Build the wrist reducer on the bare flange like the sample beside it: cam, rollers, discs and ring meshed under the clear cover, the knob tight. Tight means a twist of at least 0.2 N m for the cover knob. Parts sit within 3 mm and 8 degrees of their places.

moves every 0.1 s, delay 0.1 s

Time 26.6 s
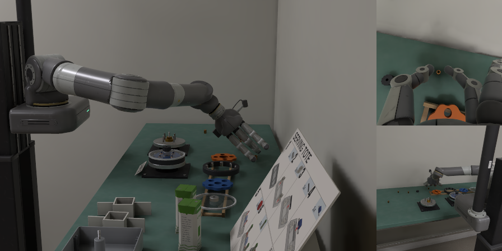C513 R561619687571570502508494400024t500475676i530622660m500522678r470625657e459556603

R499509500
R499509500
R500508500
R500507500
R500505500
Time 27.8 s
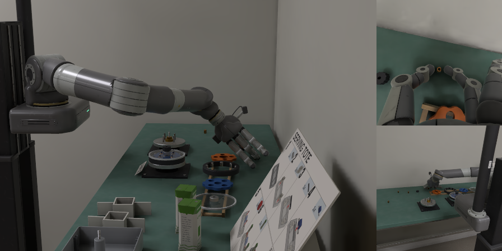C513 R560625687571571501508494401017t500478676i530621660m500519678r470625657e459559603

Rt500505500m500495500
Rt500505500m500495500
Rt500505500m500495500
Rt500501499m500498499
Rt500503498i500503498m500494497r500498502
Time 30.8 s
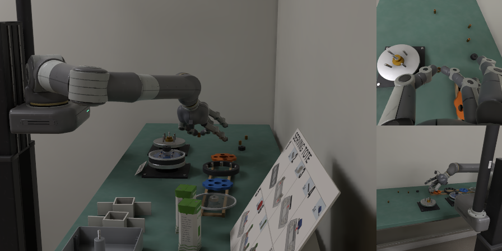C513 R508608704512571570599493489007t500483675i530596676m500514678r470597676e435549581

R477496509500480501500
R477496510500480501500
R477496510500480501500
R477497509500481500500e512502508
R479498508500483500500e512502509
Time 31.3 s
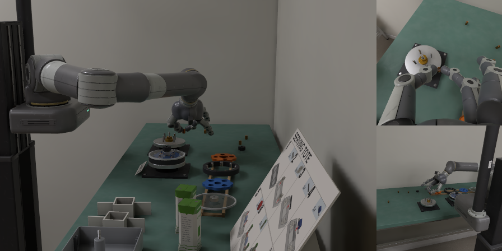C513 R495605709486570570596493526007t500483675i530596676m500514678r470597676e441550585

R482498507500485501500e512501509
R487501505500489501500
R491504504500493501500
R496504502
R499504500500499500500
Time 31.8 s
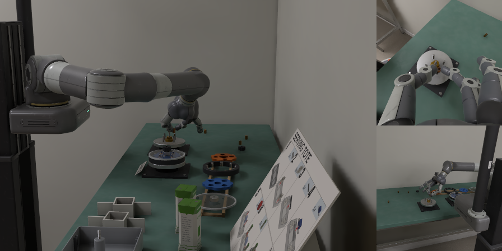C513 R488606712473570566590494543007t500483675i530596676m500514678r470597676e445551589

R500503500
hold
hold
R500500500
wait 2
R501502500
R501504499
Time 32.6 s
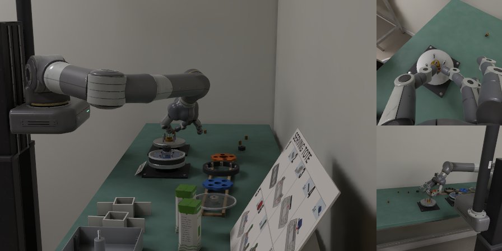C513 R488607712473570566590494543007t500483675i530596676m500514678r470597676e446551589

R500505499
R500505500
R500506500
R500508499
R499508499
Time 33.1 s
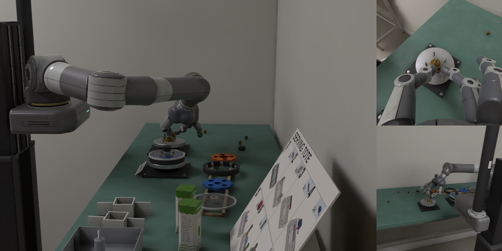C513 R488610711473570566590494543007t500483675i530596676m500514678r470597676e446552589

R500507500
R500508500
R500508500
R500506500
R500503500
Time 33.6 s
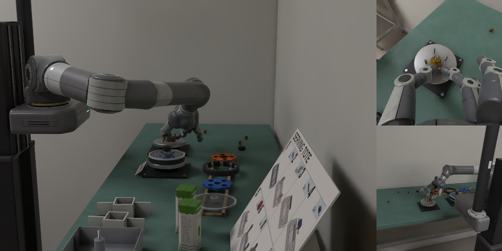C513 R488615711473570566590494543007t500483675i530596676m500514678r470597676e446554589

hold
hold
hold
R500501500t500503499m500495498
Rt500501500m500499500
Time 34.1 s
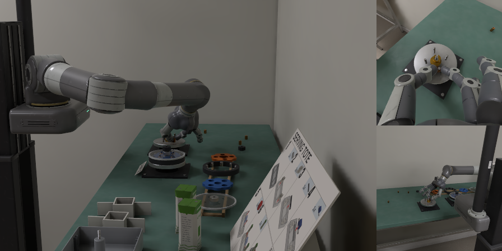C513 R488615711473570566590494543007t500483675i530596676m500514678r470597676e446554589

R500501500t500498500m500501500
Rt500497500m500503500
Rt500496500m500504500
Rt500493501i500508496m500507500r500508496
Rt500492501i500516491r500516491
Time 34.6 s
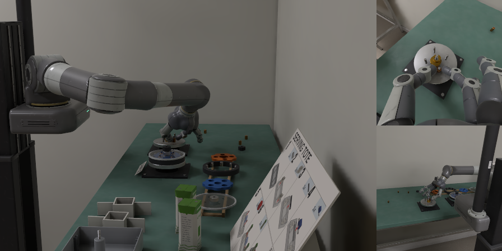C513 R488615711473570566590494543015t500481675i530597675m500519678r470599675e446554589

Rt500491501i500517490r500520487
Rt500492501i500516490r500515489
Rt500493501i500512491r500510492
Rt500494501i500509493r500509492
Ri500506495r500505496
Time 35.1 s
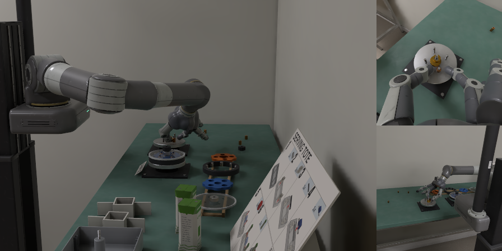C513 R488615711473570566590494543026t500474675i530621660m500523678r470621661e446554589

R499497500r500504496
R499490500i500501499e499497499
R502482501500502500500t500502501e499494499
R507477503500506500500t500504500e498492498
R513477506500511500500i500502498
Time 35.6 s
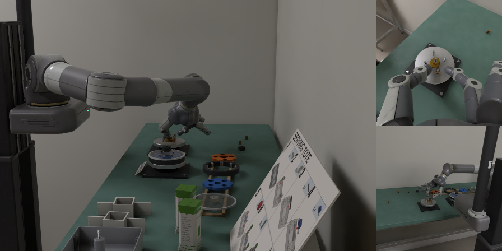C513 R489609712475570567591494541028t500471676i530623659m500523678r470624657e445553589

R517483508500514500500t500503500
R520489509500517500500
R521494510500518500500i500503497
R521496510500518499500e500497499
R521499509501518499500e499496499
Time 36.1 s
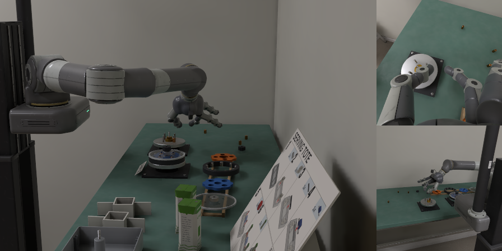C513 R501602717498571570599494509024t500475676i530622659m500523678r470624657e445547588

R521501510501518499500e503491503
R521502510500518499500e506488506
R521502510500518499500
R521503510500519500500
R521504510500519500500
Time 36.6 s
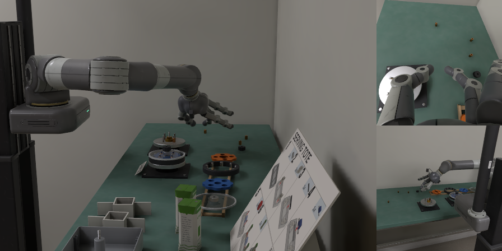C513 R514603722522571567597495474024t500475676i530622659m500523678r470625657e449539592

R521505511500518499500e512485513
R521506511500518499500
R521506510500518499500
R521507510500518499500
R522507510500519499500
